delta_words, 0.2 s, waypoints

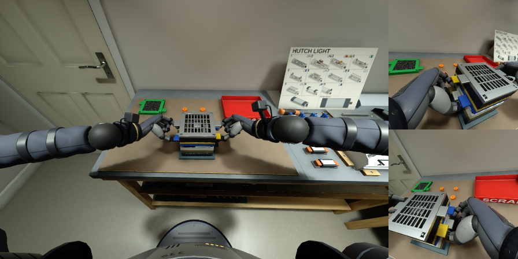R 95 374 318, -72 69 -2, 5 8 100, 26, tips 15 18 125, 15 75 125, 7 44 75, -10 40 66, -21 39 59. L -73 375 321, 75 66 2, -5 9 -99, 26, tips 15 -19 124, 15 -76 125, 6 -44 75, -10 -40 66, -21 -39 59. Base. Head 0 48. Camera 466, 0 74 67, 100 0 0

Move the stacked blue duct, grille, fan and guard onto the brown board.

R up 2 near 1 tipaway 0 close 1t500499500i500499501m500500499r499500499l500500500 L up 3 near 1 tipaway 0 close 2t502498499i500500500m500500500l500500500 B500500500 E500500
